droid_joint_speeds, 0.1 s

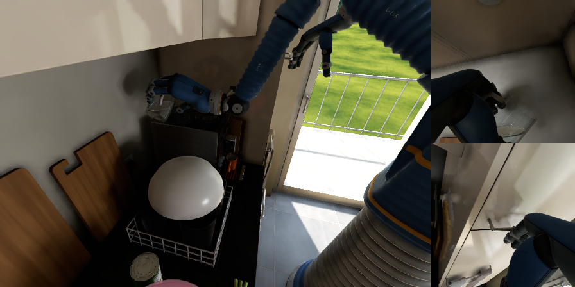R joints 146 5 61 102 105 60 -92, 593 94 539, 0 0 -100, 100 0 0, 154, tips 26 -17 196, 37 167 199, 7 168 200, -22 168 194. L joints 127 11 -22 106 24 67 27, 790 713 414, 75 38 -54, -19 -66 -73, 86, tips 27 -20 198, 36 -134 200, 7 -131 200, -22 -126 194. Torso joints 522. Camera 24 966 698, 71 -47 -53, -53 -85 4

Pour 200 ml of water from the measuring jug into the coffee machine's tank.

[0.00, 0.00, 0.00, -0.01, 0.00, 0.00, 0.00, 0.00, 0.000, 0.000, 0.000, 0.000, 0.000, 0.000, 0.000, 0.000, 0.000, 0.000, 0.000, 0.000, 0.00, 0.00, 0.00, -0.01, 0.00, 0.00, -0.01, 0.54, 0.000, 0.000, 0.000, 0.000, 0.000, 0.000, 0.000, 0.000, 0.000, 0.000, 0.000, 0.000, 0.000]
